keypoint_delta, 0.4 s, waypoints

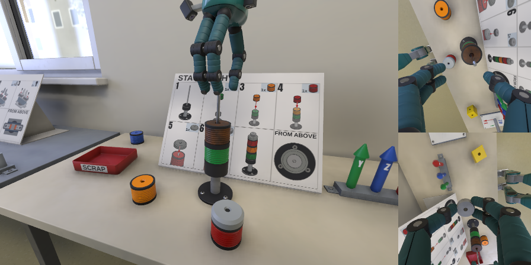R 315 -41 230, 0 100 0, -42 0 -91, 21, tips 0 -19 145, 12 18 146, -12 18 146. L 42 10 290, 0 100 0, 58 0 81, 62, tips 0 40 145, 12 -39 146, -12 -39 146. Base. Head 17 19. Camera 256, 0 32 95, 100 0 0

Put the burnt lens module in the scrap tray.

R500500499494500489506500515t500512495i500491497m500490497 L495555524494499491506501513t500493500i500505500m500505500 B499500500 E501498
